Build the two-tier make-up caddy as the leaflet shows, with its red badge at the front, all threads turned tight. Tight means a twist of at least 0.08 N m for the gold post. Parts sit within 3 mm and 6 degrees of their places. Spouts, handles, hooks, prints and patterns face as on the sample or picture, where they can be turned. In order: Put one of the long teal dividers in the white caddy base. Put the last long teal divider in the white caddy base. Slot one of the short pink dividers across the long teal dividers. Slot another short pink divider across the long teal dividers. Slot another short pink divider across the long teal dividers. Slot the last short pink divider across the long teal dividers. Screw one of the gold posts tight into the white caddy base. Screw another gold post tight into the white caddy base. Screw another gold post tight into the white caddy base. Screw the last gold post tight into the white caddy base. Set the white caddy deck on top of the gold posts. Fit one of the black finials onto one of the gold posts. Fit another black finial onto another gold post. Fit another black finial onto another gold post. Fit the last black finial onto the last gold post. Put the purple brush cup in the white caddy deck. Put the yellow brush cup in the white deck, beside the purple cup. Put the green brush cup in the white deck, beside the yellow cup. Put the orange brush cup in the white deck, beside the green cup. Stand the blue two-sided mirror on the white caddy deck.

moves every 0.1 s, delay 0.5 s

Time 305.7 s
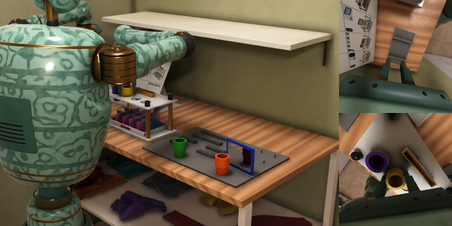C519 R455630700500600500598500521045e507574650 L405613766500600500426499433027e347571725

R500500499500500500513
hold
hold
hold
hold
hold
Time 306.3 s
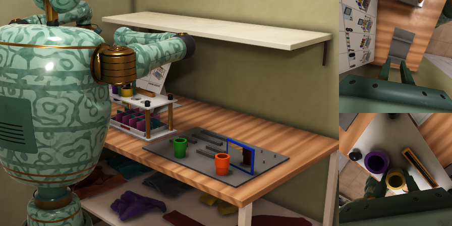C519 R454631700500600500598500521045e507575650 L405613766500600500426499433027e347571725

R500491500
R500482499
R501478497
R504478493500499500500
R510484482498498500500
R516492471497498499506
R523499462496497499500
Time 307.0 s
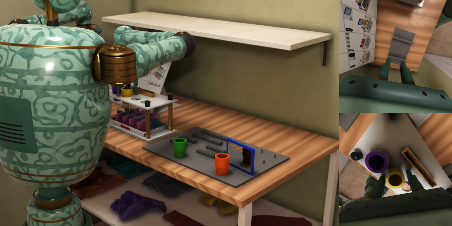C519 R454629700500600500598500521058e507574650 L405613766500600500426499433027e347571725

R527504457496496499500
R529508455496496499500e528507467
R529510455495497498500
R529511456495497498500
R529513456495497498500
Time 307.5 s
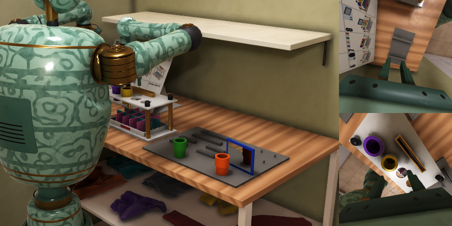C519 R460621690500600498597500524064e512567645 L405613766500600500426499433027e347571725

R529515457495497498500
R529518458495497498500
R528520460495497498500
R528521461495497498500
R529521461495497498500
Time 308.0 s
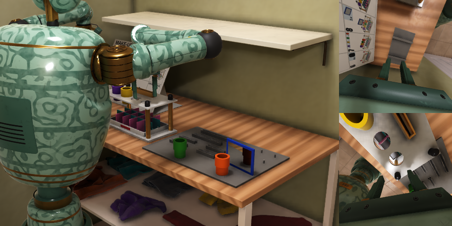C519 R475626666503600491595500530064e527569626 L405613766500600500426499433027e347571725

R529521461495497498500
R526519464496497498500
R522516468497498498500
R517512476497499498500
R511507484498499499500
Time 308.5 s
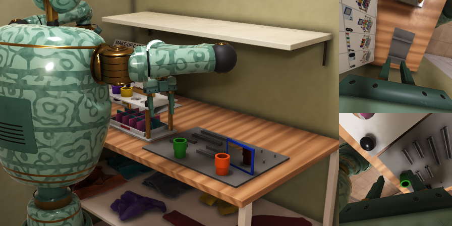C519 R491636644507598483594500535064e536575603 L405613766500600500426499433027e347572725

R505503492
hold
R500500500
hold
hold
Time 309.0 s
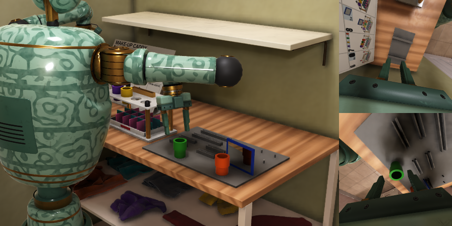C519 R503645627510597477592499539064e536580581 L405613766500600500426500433027e347572725

hold
R500505498
R501511496
R502516494
R502518494
R501515496
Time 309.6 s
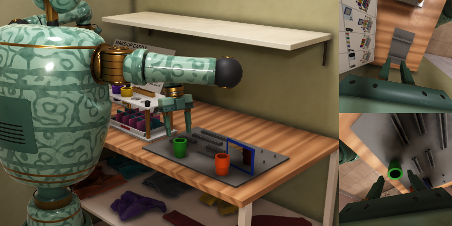C519 R504646626510597477592499539064e536580579 L405613766500600500426499433027e347571725

R501511497
R501505498
R500502499
hold
R499499500500500500460
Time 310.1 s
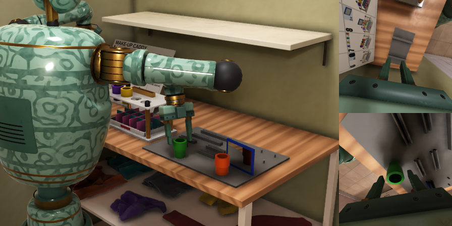C519 R504653624510597477592500539064e536582577 L405613766500600500426499433027e347571725

R500499500500500500460
R500499500500500500460
R500500499500500500490
R500500499500500500490
R500500499500500500490
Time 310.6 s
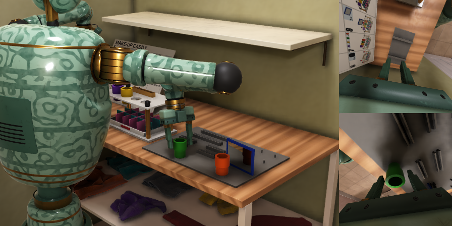C519 R505656623510597477592499539064e536583577 L405613766500600500426499433027e347571725

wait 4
R499491501
R498482505
R494476515
R491472526
R489469534
R488468536
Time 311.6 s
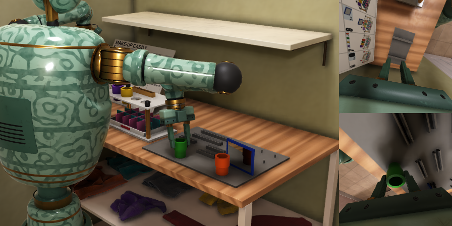C519 R505655623510597477592500539046e535583577 L405613766500600500426499433027e347572725

R488466536501500500500
R489465536
R488466537
R487468537
R484471539501500499500
